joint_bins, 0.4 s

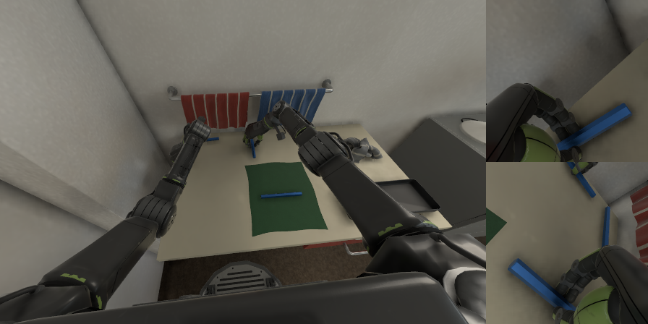R joints 71 4 -45 13 82 -70 -97, 659 -111 801, 18 0 -98, 4 100 0, 11, tips 15 35 124, 24 61 125, 6 60 125, -10 41 57, -22 41 52. L joints 46 -1 -24 61 -22 -109 93, 584 202 795, 1 0 -100, -15 -99 0, 11, tips 15 -33 124, 24 -59 125, 6 -60 125, -10 -41 57, -22 -41 52. Torso joints 393. Base. Head -6 50. Camera 101 -7 1356, 63 -6 -77, -10 -100 0

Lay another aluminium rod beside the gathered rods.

102 166 119 231 121 124 193 0 128 128 128 128 128 128 128 128 128 127 129 128 128 129 127 128 128 128 128 128 128 128 0 128 128 128 128 128 128 128 128 128 128 127 127 128 127 127 128 128 128 128 128 128
